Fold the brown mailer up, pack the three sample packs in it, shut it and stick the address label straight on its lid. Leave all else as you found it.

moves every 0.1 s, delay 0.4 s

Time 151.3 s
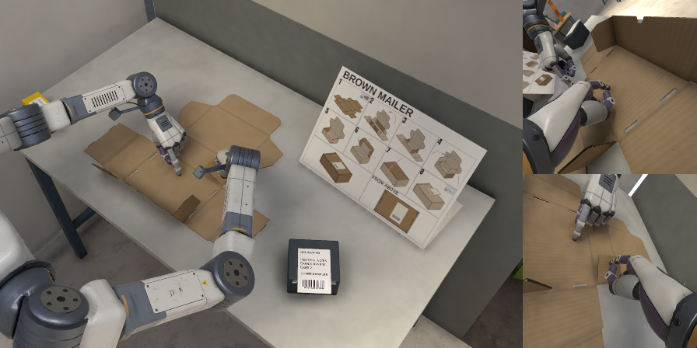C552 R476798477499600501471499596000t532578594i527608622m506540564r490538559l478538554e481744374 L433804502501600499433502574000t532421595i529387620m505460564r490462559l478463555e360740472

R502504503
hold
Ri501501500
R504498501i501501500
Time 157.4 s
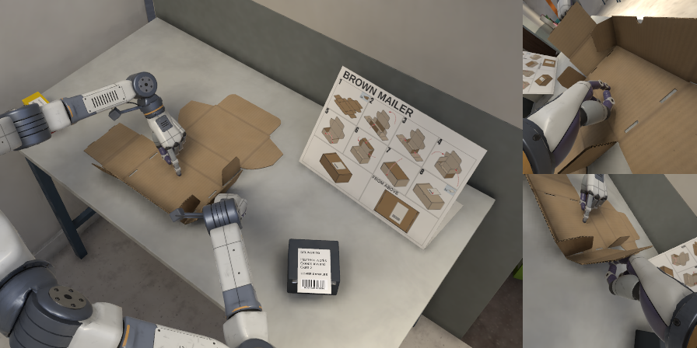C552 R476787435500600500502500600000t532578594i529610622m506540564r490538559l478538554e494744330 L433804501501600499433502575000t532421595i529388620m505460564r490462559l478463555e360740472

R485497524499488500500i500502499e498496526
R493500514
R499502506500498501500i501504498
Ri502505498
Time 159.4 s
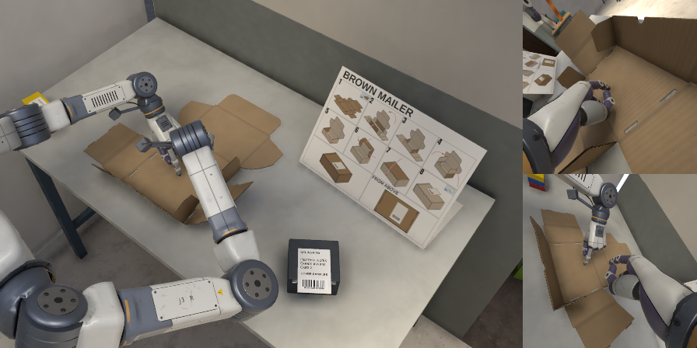C552 R457760460499600497497503600000t532578594i529611621m506540564r490538559l478538554e492734364 L433803501500600500433500575000t532421595i528389621m505460564r490462559l478463555e360740472

R491524509499510500500 L484464495501491500500i502480497
R494531507500507500500e489511505 L477475493499488499500i502480497
R495537506500505500500e491513500 L470484494498484498500t500500499i501488497
R497542504e492516496 L466489493498482498500i501491497
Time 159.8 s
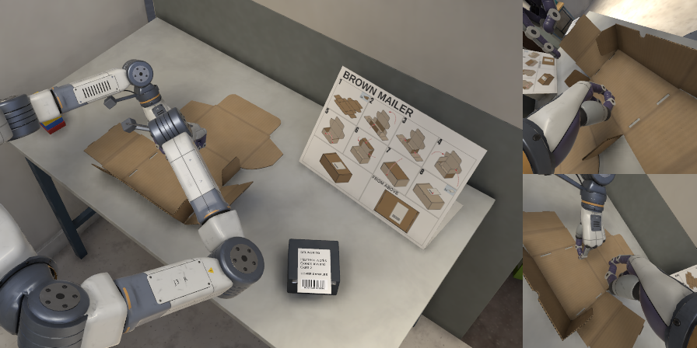C552 R450765469498600492522508597000t532578594i529610621m506540564r490538559l478538554e484736377 L429788502495600506431493572000t533423596i527416626m505460564r490462559l478463555e349737478

R498546501e491518494 L464491491498481498500
R500547499500500500500e491518493 L463492490498481498500
R500542499e492516494 L462493489498481498500i500498500
R500534500e493513496 L460495487499481498500
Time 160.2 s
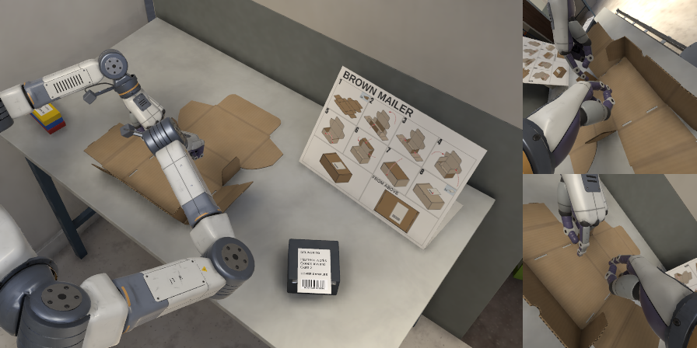C552 R448779471497600492530509595000t532578594i529610621m506540564r490538559l478538554e480742378 L418780499496600504417495556000t532422594i529395622m505460564r490462559l478463555e330738478

R500526500e494509497 L458497485499481498500
R500520500 L455500483499482499500
R499523496 L453502481499482499500
R498532492 L452504479499482500500
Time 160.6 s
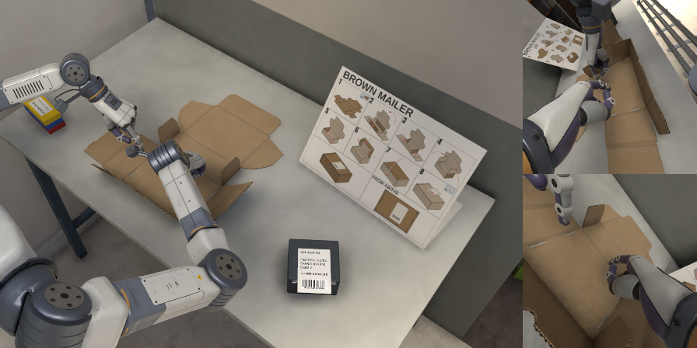C552 R448796471497600491530509595000t532578594i529610621m506540564r490538559l478538554e476748375 L402777495499600501405498531000t532422594i529390621m505460564r490462559l478463555e306736474

R498534489 L454506479500482500500
R499532492 L461511482499482500500
Ri501494503 L474519487499482500500
Ri502491504 L484526490499481501500
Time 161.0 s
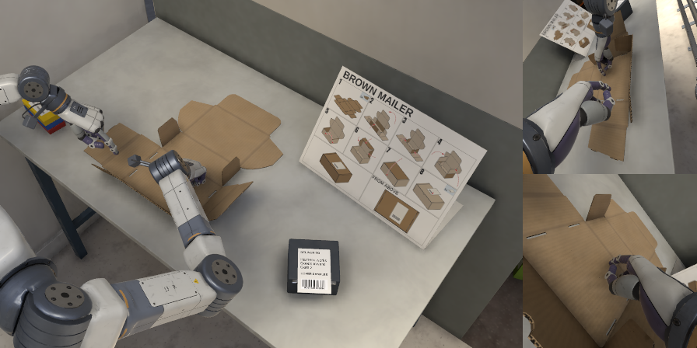C552 R448802471497600494530506595000t532578594i529611621m506540564r490538559l478538554e475750374 L386777488500600501400500508000t532422594i529390621m505460564r490462559l478463555e288728468

Ri502490505 L493525491499483500500
Ri502487506 L499521494499486500500
Ri502485507 L501515498499491500500
R502522498i502484507
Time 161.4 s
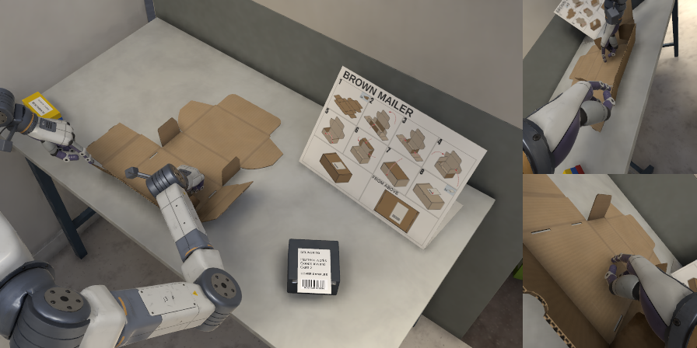C552 R447805469498600502530499595000t532578594i528621616m506540564r490538559l478538554e475754370 L370783478500600501402500478000t532422594i529390621m505460564r490462559l478463555e271706460

Ri502483508
Ri501482508
Ri501480508
Ri501479508
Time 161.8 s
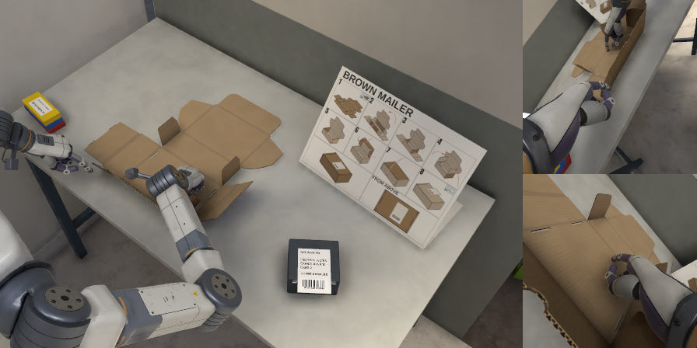C552 R447805469498600502530499595000t532578594i529621616m506540564r490538559l478538554e475754369 L369788475500600500406500465000t532422594i529390621m505460564r490462559l478463555e271708460

Ri501477508
Ri500476508 L502503505
Ri500475508 L503504507
Ri500475508
Ri500473508 L502503505
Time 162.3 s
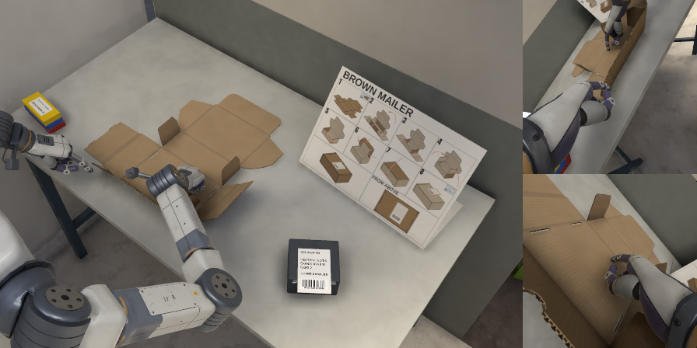C552 R447805470498600502530498595000t532578594i529619617m506540564r490538559l478538554e475754369 L369788475500600500406500465000t532422594i529390621m505460564r490462559l478463555e271708460

Ri500472508
Ri499471509
R500524495i499470509
Ri499469509 L503505503500497500500
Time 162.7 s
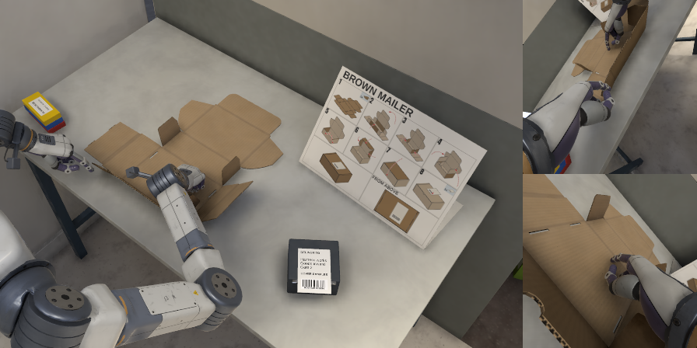C552 R447805470498600503530498595000t532578594i530618618m506540564r490538559l478538554e475754370 L369789476500600500406500465000t532422594i529390621m505460564r490462559l478463555e271709460

R500524495487500501500i498468509 L505510502500493500500
Ri498467508 L508516502499488500500
Ri498467508 L510520504499485500500e507528500
Ri498466508 L510525512500489500500
Ri498466508 L509529522
Ri497465508 L509523528500504501500
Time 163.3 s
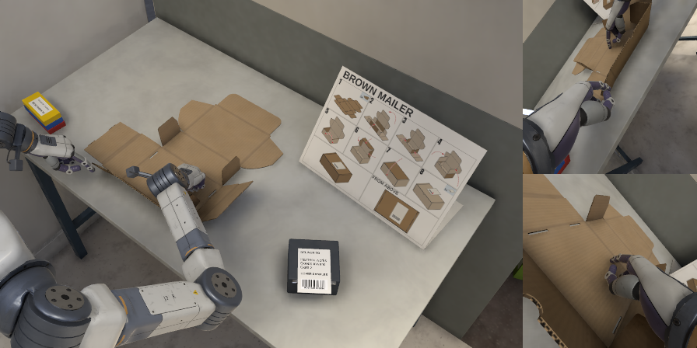C552 R447804471498600503531498595000t532578594i530616619m506540564r490538559l478538554e475754370 L370791476500600501409500459000t532422594i529390621m505460564r490462559l478463555e272714459

L511510529499512501500
Ri497465507 L512500527500517500500
L512496525500518500500
Ri497464507 L512495522500518500500
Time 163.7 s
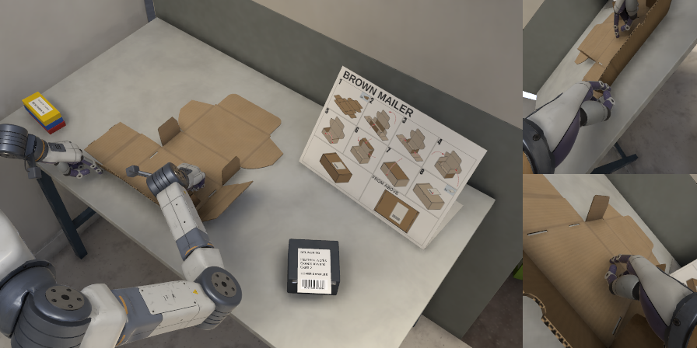C552 R448804471498600503531498595000t532578594i530615619m506540564r490538559l478538554e475754370 L373799480500600500414500448000t532422594i529390622m505460564r490462559l478463555e275723460

L513495520500519500500i499499499
L514496518499519500500
L515496517499519500500i499498499
R500526492 L516497515500519500500i500497499
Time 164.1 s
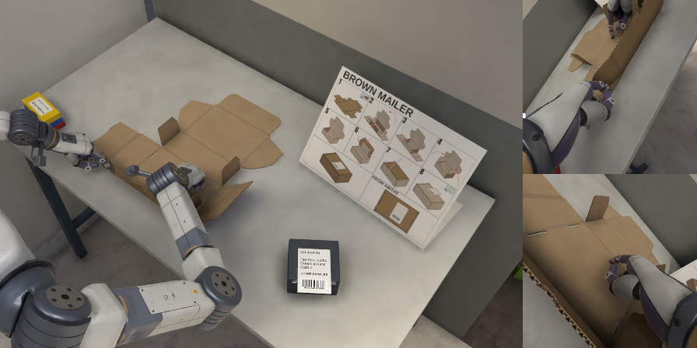C552 R447804471498600503531498595000t532578594i529614620m506540564r490538559l478538554e475754370 L378800491499600500405500470000t532422594i529391622m505460564r490462559l478463555e282725464

L517498513500519500500
L518497512500519500500
L518497511500519500500i500498499
L519498509500519500500
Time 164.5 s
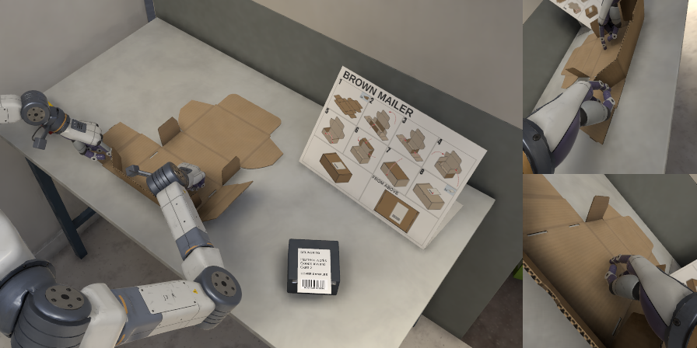C552 R447804471498600503531498595000t532578594i529614620m506540564r490538559l478538554e475754370 L382798497500600500400500493000t532422594i528392622m505460564r490462559l478463555e287728467

L521499506499519500500
L521500504499519500500i501497499
L521500502500519501500
L522500499500518501500
